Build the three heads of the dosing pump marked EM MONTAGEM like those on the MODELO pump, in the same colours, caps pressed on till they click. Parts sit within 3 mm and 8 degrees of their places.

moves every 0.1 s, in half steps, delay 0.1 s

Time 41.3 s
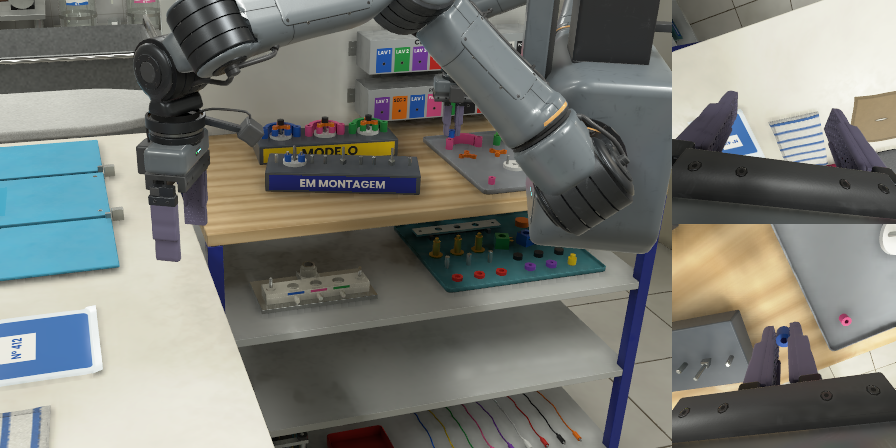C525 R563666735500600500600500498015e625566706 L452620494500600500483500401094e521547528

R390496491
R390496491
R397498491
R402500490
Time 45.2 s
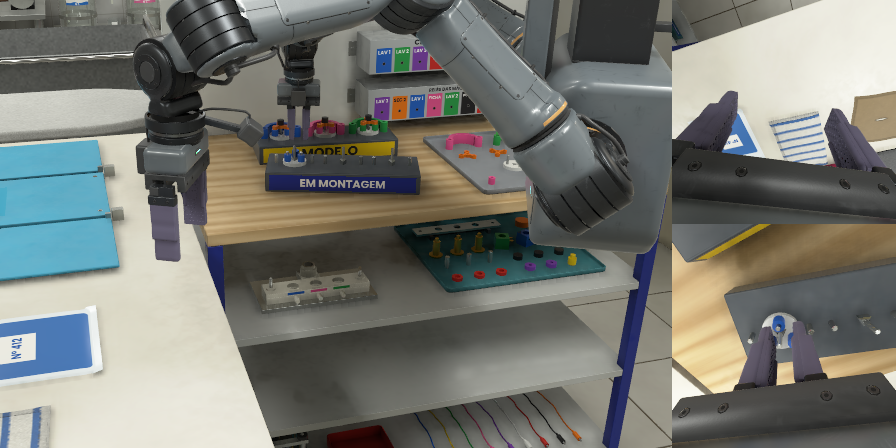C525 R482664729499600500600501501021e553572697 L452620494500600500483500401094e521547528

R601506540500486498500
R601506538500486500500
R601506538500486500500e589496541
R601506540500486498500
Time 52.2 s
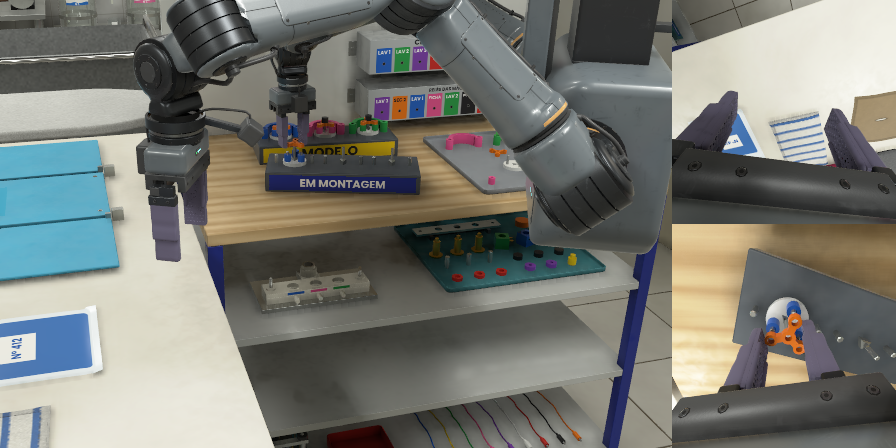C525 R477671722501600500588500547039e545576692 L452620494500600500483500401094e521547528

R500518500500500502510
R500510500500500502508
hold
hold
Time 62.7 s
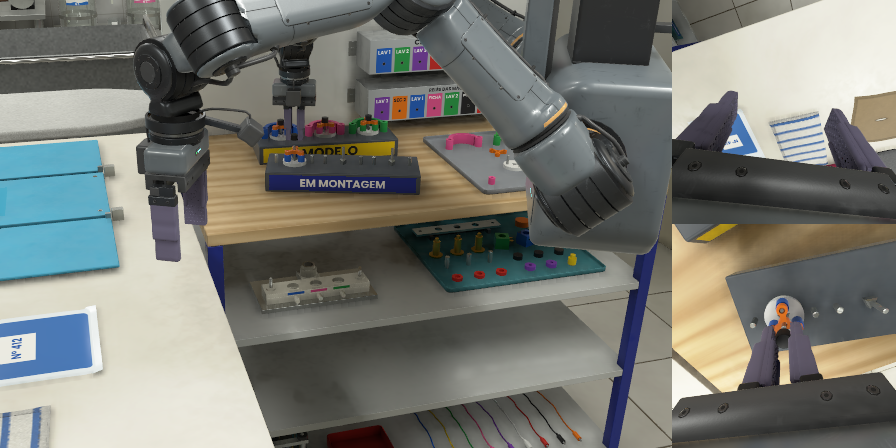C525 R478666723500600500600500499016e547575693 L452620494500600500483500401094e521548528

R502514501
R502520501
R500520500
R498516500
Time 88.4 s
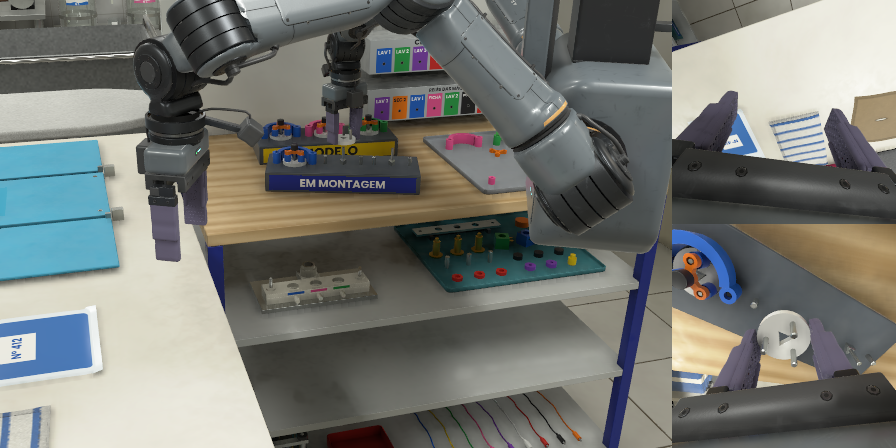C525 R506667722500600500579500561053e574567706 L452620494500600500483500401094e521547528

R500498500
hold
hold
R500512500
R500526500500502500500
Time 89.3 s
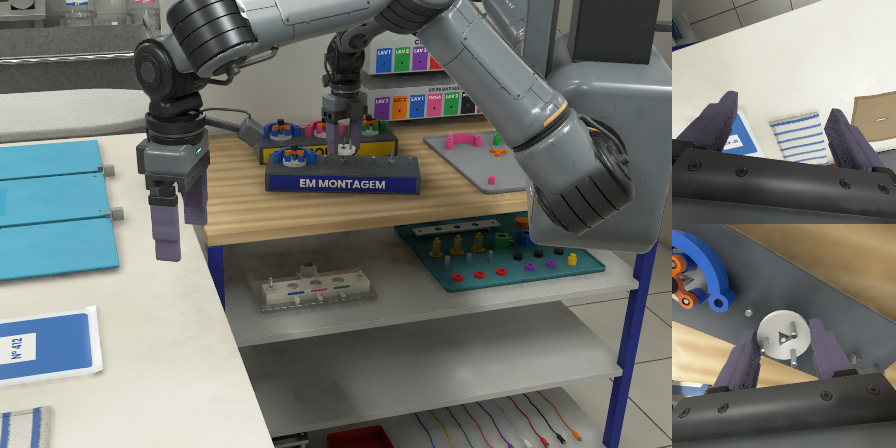C525 R506674722500600500580500560053e572570707 L452620494500600500483500401094e521547528

R500526500
R500518500500500500510
R500508500500500500507
hold
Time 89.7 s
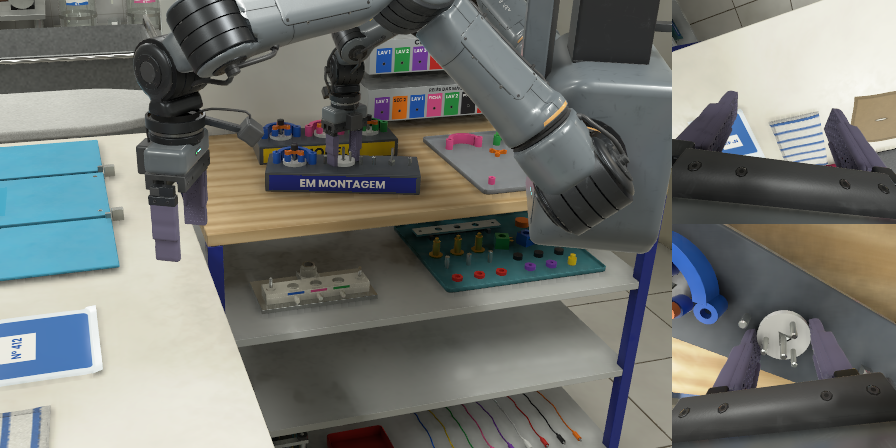C525 R506680722500600500580500560053e570573708 L452620494500600500483500401094e521547528

hold
hold
hold
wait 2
R500482500
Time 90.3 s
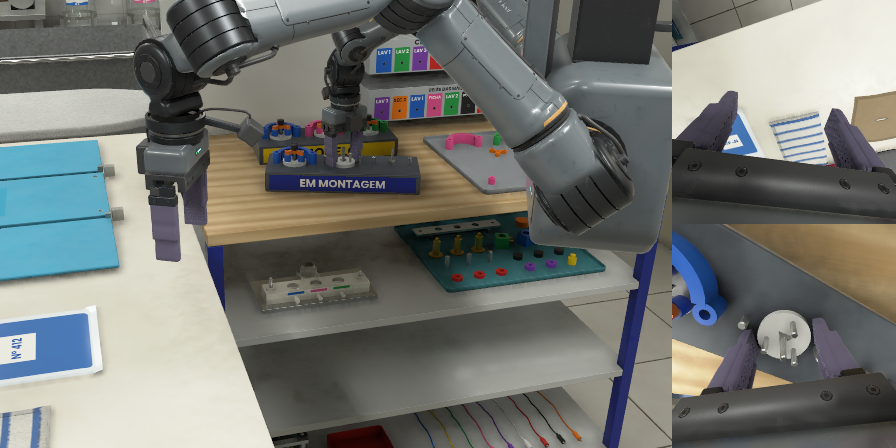C525 R506680722500600500580500560060e571573708 L452620494500600500483500401094e521547528

R500460500
R502432501
R511418501500502500500
R540442502500516500500
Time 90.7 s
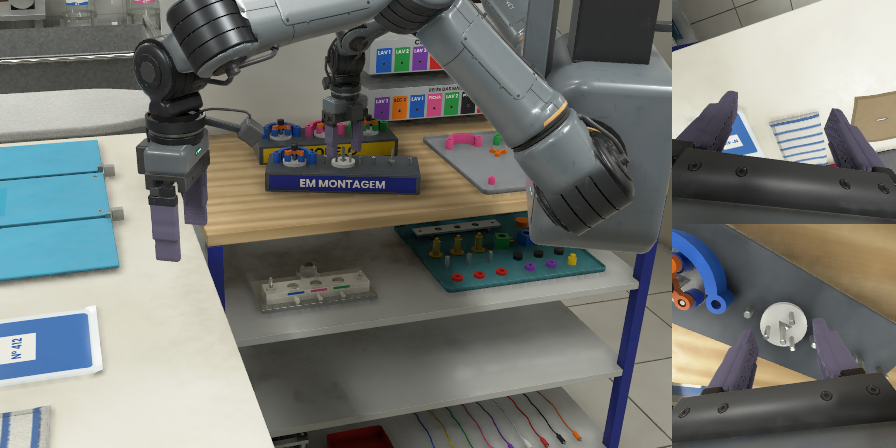C525 R506669722500600500580500560060e575567706 L452620494500600500483500401094e521547528

R573480502500530498467
R589502502500538498500
R590506504500538500500
R587506502500538500500
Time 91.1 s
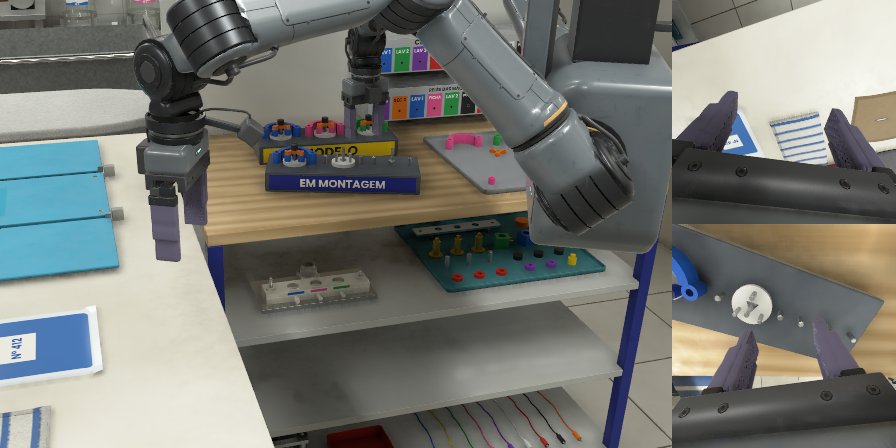C525 R522664723500600500592500540060e594570712 L452620494500600500483500401094e521547528

R587506502500538498500e583512508
R587506502500538498500e579498494
R587506502500538500500e579494488
R589508502500538500500
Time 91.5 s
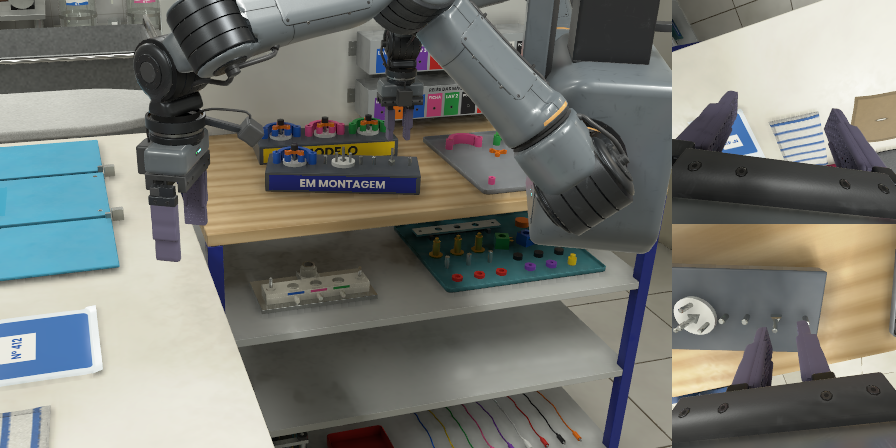C525 R541666723500600500599500512027e613571712 L452620494500600500483500401094e521548528

R588508504500538498500
R588512504500538498500
R585518503500538500500
R585524503500538500500
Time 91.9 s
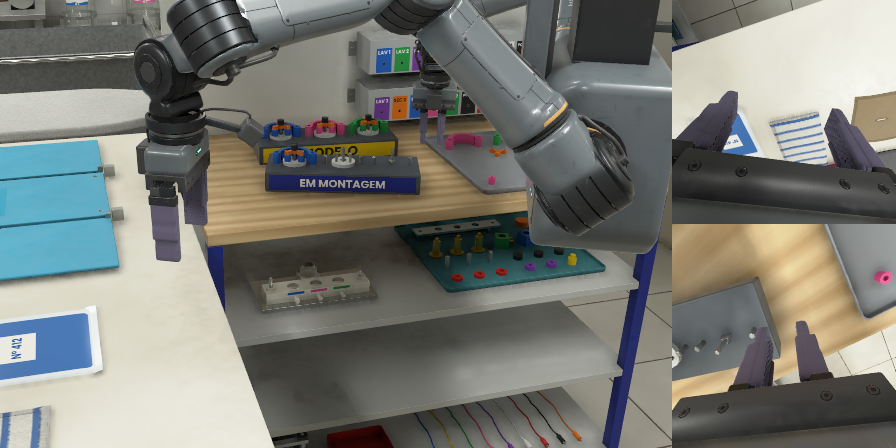C525 R560668724500600500599500483027e628568706 L452620494500600500483500401094e521547528

R585528503500538498500e555494472
R582532504500538498500e551500474
R579534502500536500500
R577534501500532500500
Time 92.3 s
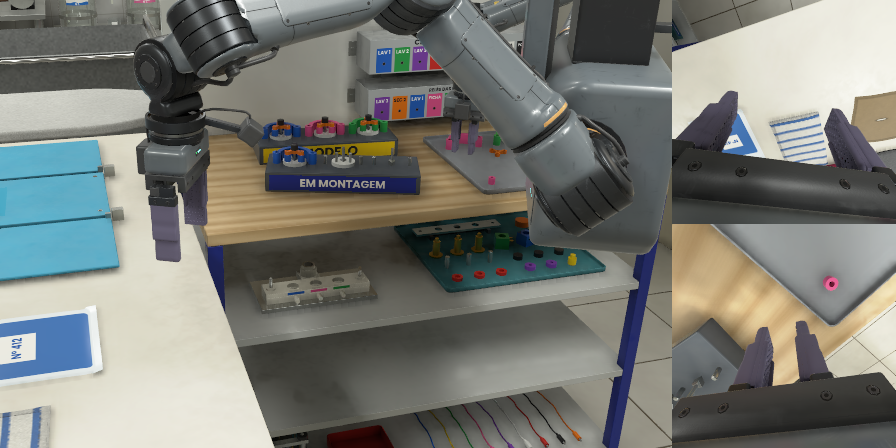C525 R579675725500600500589500455027e639567700 L452620494500600500483500401094e521548528

R571532502500528500500
R552524503500520500500
R532514502500512500500
R515506500
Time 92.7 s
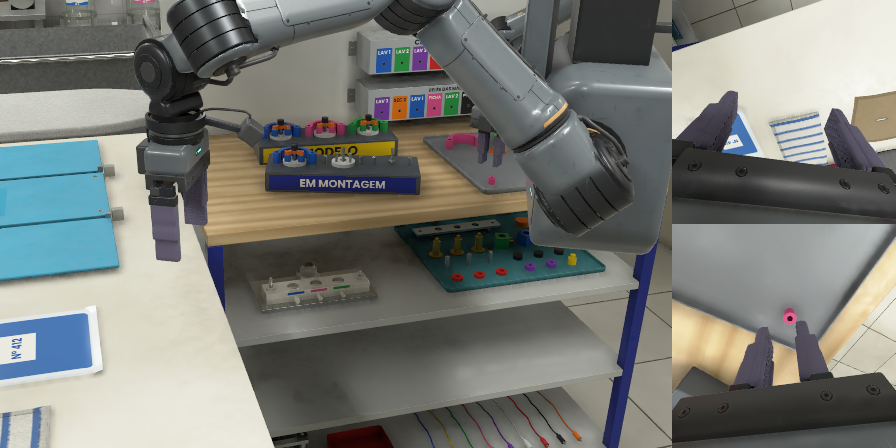C525 R592681725500600500579500439027e645566696 L452620494500600500483500401094e521548528

hold
R500500500
hold
hold
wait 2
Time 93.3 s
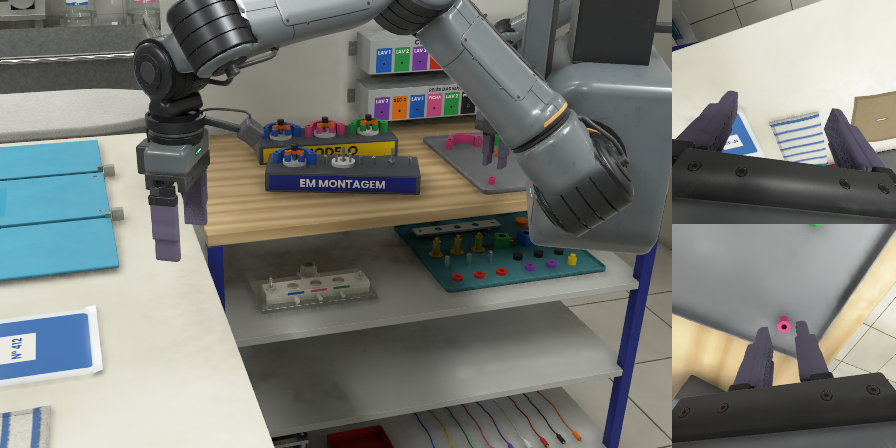C525 R593681725500600500579500439027e645566695 L452620494500600500483500401094e521548528

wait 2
R500514498
R500526498
R498532500
R499532502
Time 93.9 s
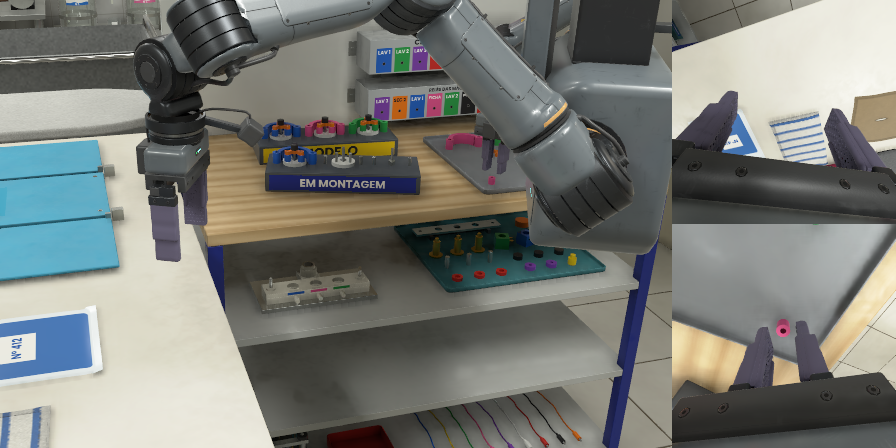C525 R593686725500600500579500439027e644568698 L452620494500600500483500401094e521548528

R500528500
R500522500
R500512500
hold
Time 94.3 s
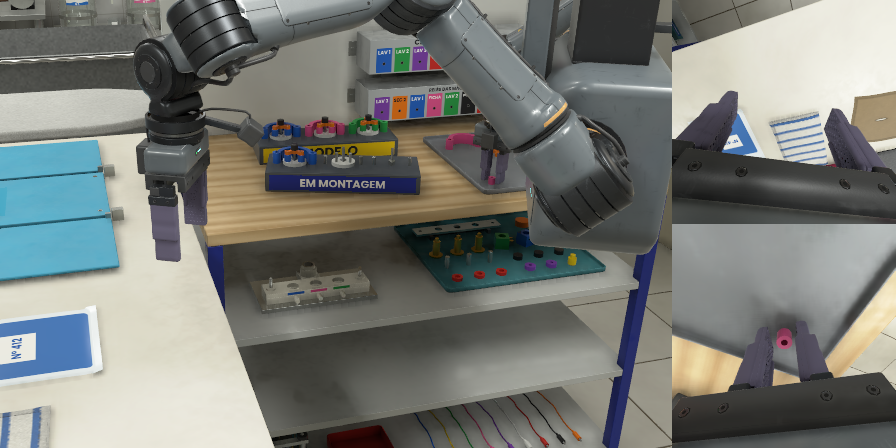C525 R593691725500600500579500439027e642570700 L452620494500600500483500401094e521548528

hold
R500500500502500500485
hold
hold
hold
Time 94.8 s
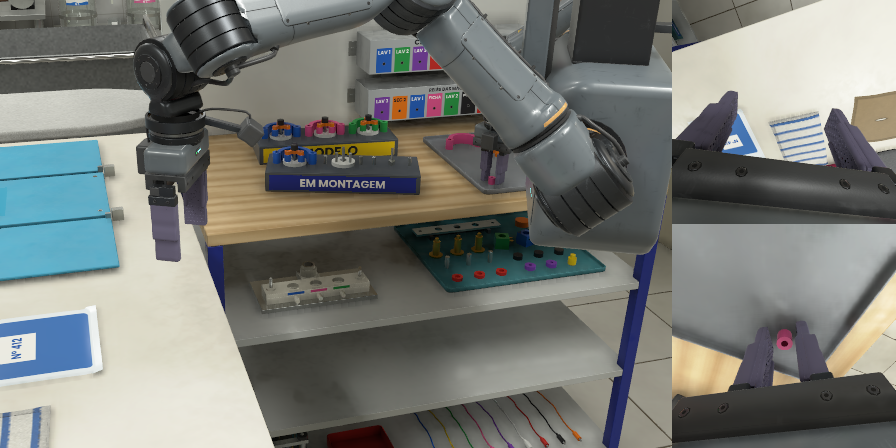C525 R593691725500600500579500438027e642570700 L452620494500600500483500401094e521548528

hold
hold
hold
R500500500498500500496
hold
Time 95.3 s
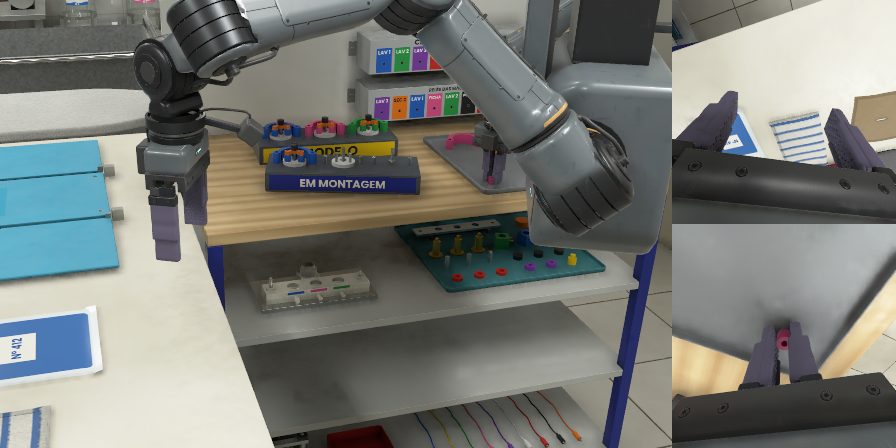C525 R593691725500600500579500439015e642570700 L452620494500600500483500401094e521548528

R500500500500500500500
hold
R500490500
R500472500
R492450500
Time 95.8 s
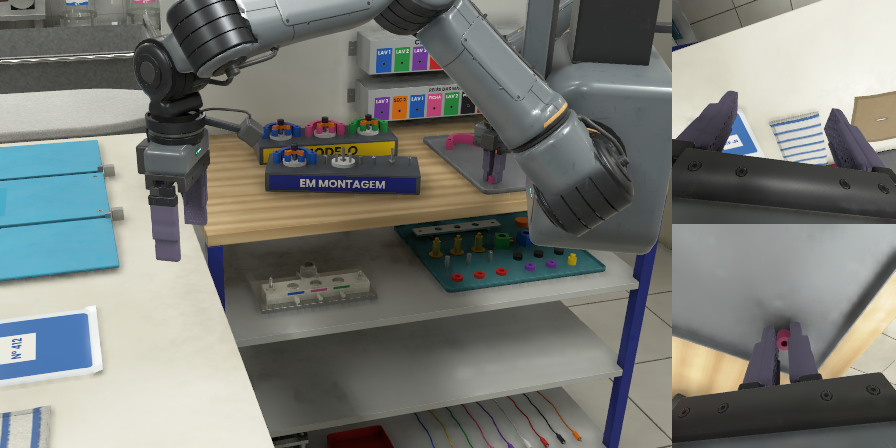C525 R593689725500600500579500439015e643569699 L452620494500600500483500401094e521548528

R475428498500504500500
R450424496500508500500
R422440495500510500500
R404458496498514499500
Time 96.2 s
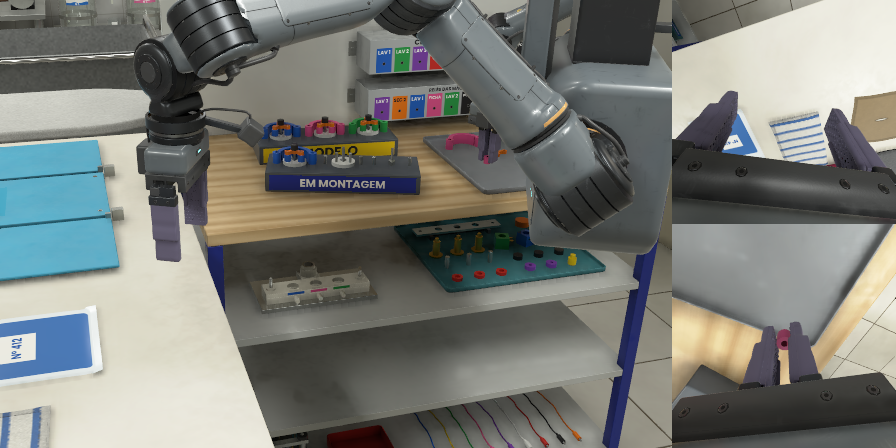C525 R585674724500600501576501435015e641565697 L452620494500600500483500401094e521548528

R396464496498514499500e447530551
R393470494500514500500
R395476494500514500500e429524545
R395484494500514500500e415520540
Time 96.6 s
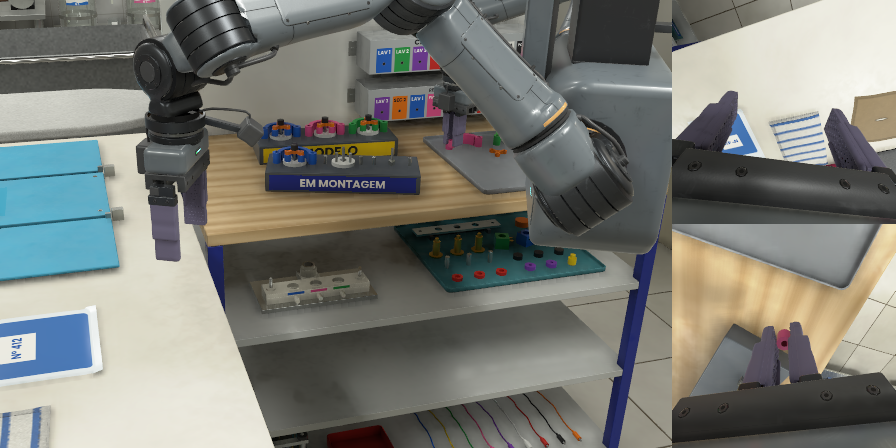C525 R562667723500600500569499428015e627571708 L452620494500600500483500401094e521547528

R391492495500514502500e411534539
R398498495500514502500e416544536
R415498497500512502500e425530523
R425498499500510502500e429492504
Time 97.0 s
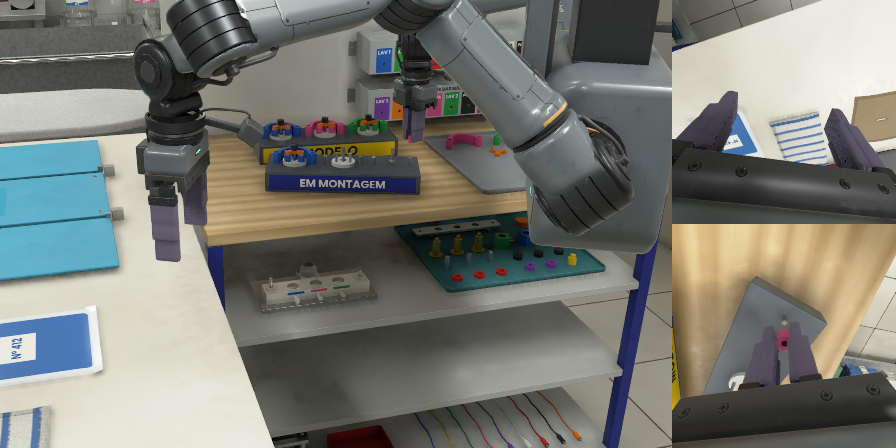C525 R540665722500600500561499421015e609578716 L452620494500600500483500401094e521547528

R423500497500510500500e417456484
R410500494500512500500e403454477
R401500492500512502500e398468474
R395500494500510502500e397478471
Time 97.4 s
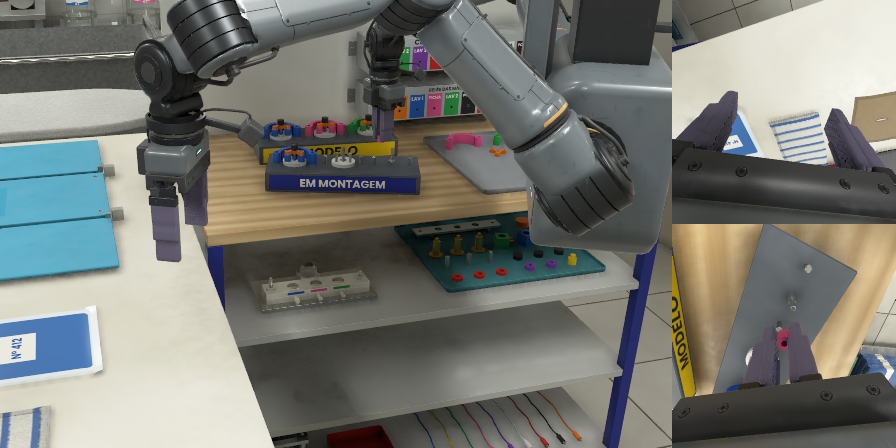C525 R522665722501600500553499415015e588570711 L452620494500600500483500401094e521547528

R406500495500508500500e406490471
R429500496500506500500
R456502497
hold
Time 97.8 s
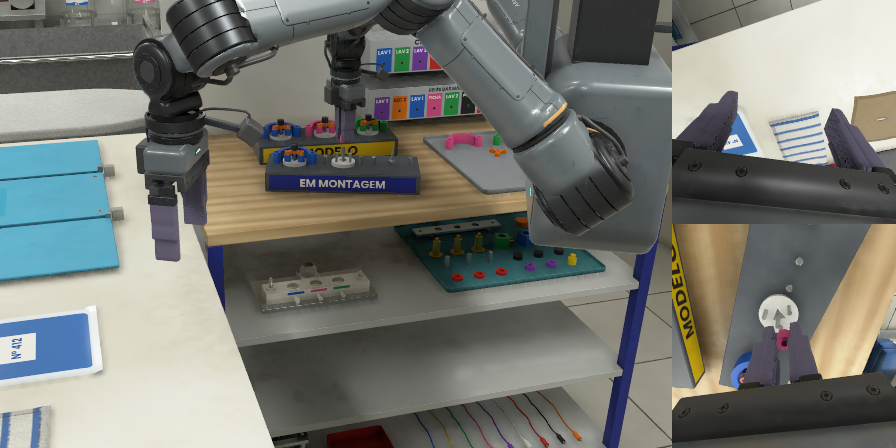C525 R503665720501600500549499413015e572569706 L452620494500600500483500401094e521548528

R498500500
hold
hold
hold
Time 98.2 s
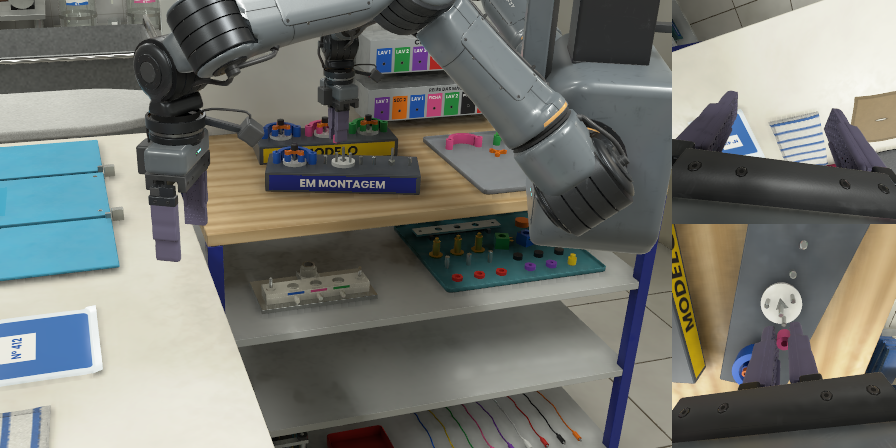C525 R502665720500600500549500413015e571569706 L452620494500600500483500401094e521548528

hold
R502498501
hold
hold
hold
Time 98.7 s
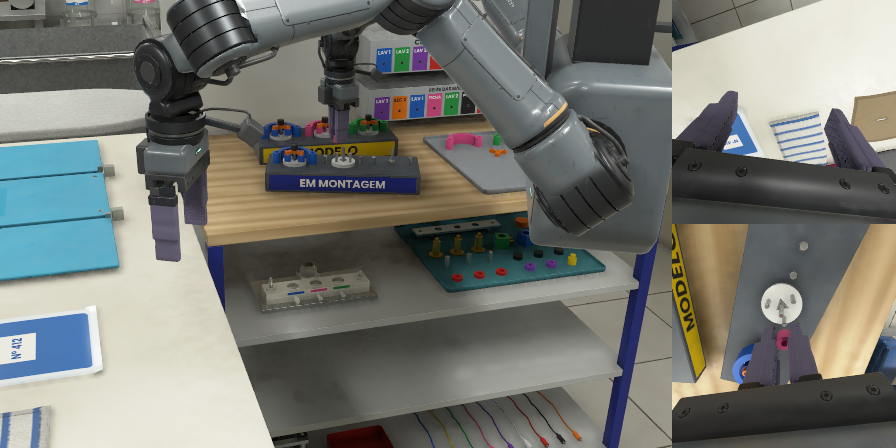C525 R503665721500600500549500413015e572569706 L452620494500600500483500401094e521547528

R500516500
R500530500
R502530500
R502526500
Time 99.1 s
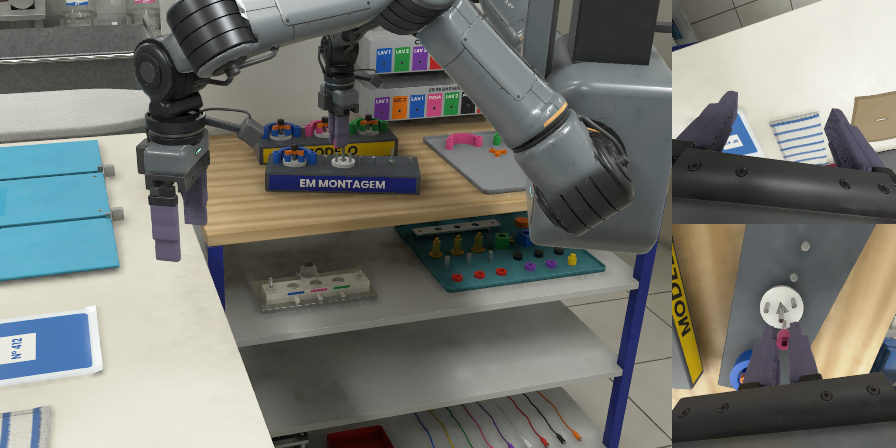C525 R503670720501600500549499413015e571571707 L452620494500600500483500401094e521547528

R500524502
R498524500
R500528500
R502526500500500500510
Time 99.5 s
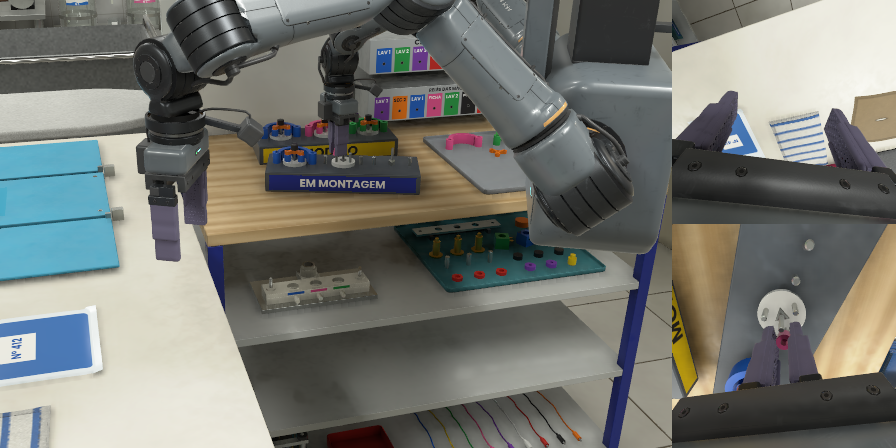C525 R502675721500600500549500413015e570573707 L452620494500600500483500401094e521547528

R504518501500502500506
R502508501
hold
R502500501
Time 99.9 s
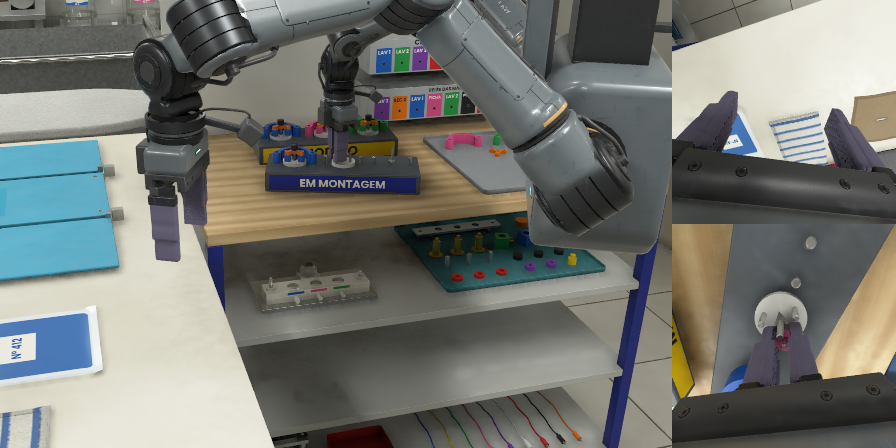C525 R503678721500600500548500412025e569574708 L452620494500600500483500401094e521548528

hold
hold
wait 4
R498500499
hold
